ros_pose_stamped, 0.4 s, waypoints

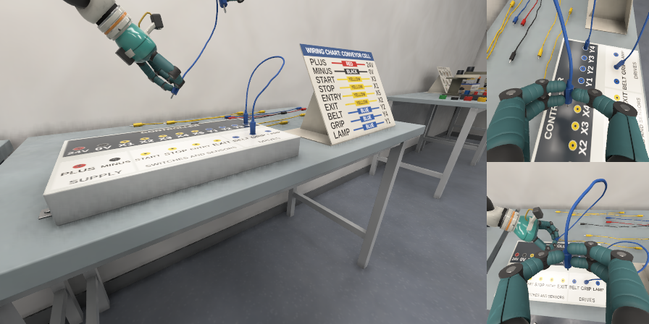R 664 44 1122, 61 52 -60, 65 -76 0, 5, tips 0 -13 130, 12 7 130, -12 11 132. L 729 161 956, 45 -51 -73, -74 -67 1, 7, tips 0 13 130, 12 -11 131, -12 -11 131. Base. Head 0 23. Camera 193 1 984, 92 0 -39, 0 -100 0
right_pose: {position: {x: 0.6640, y: 0.0441, z: 1.1225}, orientation: {x: -0.840, y: -0.307, z: -0.420, w: 0.154}}
right_gripper: {position: 0.0050}
right_thumb: {thumb_x: 0.0000, thumb_y: -0.0131, thumb_z: 0.1302}
right_index: {index_x: 0.0115, index_y: 0.0073, index_z: 0.1299}
right_middle: {middle_x: -0.0115, middle_y: 0.0108, middle_z: 0.1316}
left_pose: {position: {x: 0.7288, y: 0.1613, z: 0.9557}, orientation: {x: 0.852, y: -0.374, z: 0.333, w: 0.154}}
left_gripper: {position: 0.0072}
left_thumb: {thumb_x: 0.0000, thumb_y: 0.0135, thumb_z: 0.1300}
left_index: {index_x: 0.0115, index_y: -0.0107, index_z: 0.1306}
left_middle: {middle_x: -0.0115, middle_y: -0.0110, middle_z: 0.1310}
base: {forward: 0.0000, left: 0.0000, turn_left: 0.000}
head: {pan: 0.001, tilt: 0.401}

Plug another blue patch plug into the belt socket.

right_pose: {position: {x: 0.6644, y: 0.0444, z: 1.1226}, orientation: {x: -0.842, y: -0.308, z: -0.415, w: 0.156}}
right_gripper: {position: 0.0000}
right_thumb: {thumb_x: 0.0000, thumb_y: 0.0064, thumb_z: 0.1154}
right_index: {index_x: 0.0115, index_y: -0.0051, index_z: 0.1214}
right_middle: {middle_x: -0.0115, middle_y: -0.0075, middle_z: 0.1205}
left_pose: {position: {x: 0.7287, y: 0.1609, z: 0.9555}, orientation: {x: 0.852, y: -0.375, z: 0.331, w: 0.154}}
left_gripper: {position: 0.0000}
left_thumb: {thumb_x: 0.0000, thumb_y: -0.0042, thumb_z: 0.1160}
left_index: {index_x: 0.0115, index_y: 0.0032, index_z: 0.1215}
left_middle: {middle_x: -0.0115, middle_y: 0.0055, middle_z: 0.1199}
base: {forward: -0.0248, left: 0.0344, turn_left: -0.091}
